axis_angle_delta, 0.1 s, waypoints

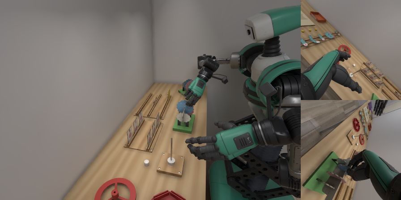R 417 73 138, 47 -13 -87, 10 99 -9, 0, tips 15 42 123, 21 56 122, 4 55 121, -10 40 66, -21 39 60. L 366 444 236, 57 -69 -45, -69 -70 20, 96, tips 15 12 123, 21 -106 124, 4 -106 125, -13 -107 122, -28 -104 102. Base. Camera 414 872 561, 23 -86 -45, -97 -24 -4

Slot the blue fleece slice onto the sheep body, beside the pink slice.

right position: 0.0 0.0 -0.3; rotation: -0.54 -0.84 -0.08 1.1; gripper: 0.0; thumb: 0.2 0.8 -0.3; index: 0.0 -0.4 -0.1; middle: 0.0 -0.2 -0.1; ring: 0.0 0.0 0.0; little: 0.0 0.0 0.0
left position: 0.0 0.0 0.0
base: 0.0 0.0 0.0
